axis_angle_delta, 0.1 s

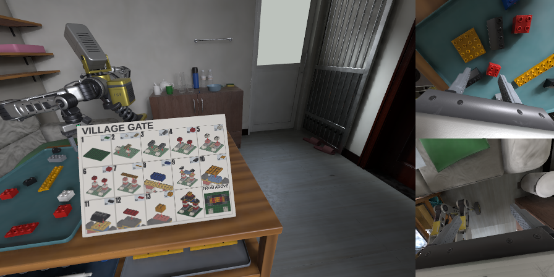R 281 -370 952, 0 0 -100, 0 -100 0, 110. L -14 494 852, 0 0 -100, 64 77 0, 62. Base. Camera -519 1271 1210, -9 -89 -44, -99 12 -5

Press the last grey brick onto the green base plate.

right position: 0.0 0.0 0.0; rotation: 0.98 -0.07 -0.17 0.1
left position: 4.5 -0.3 -0.1; rotation: 0.00 0.00 1.00 10.0
base: 0.0 0.0 0.0
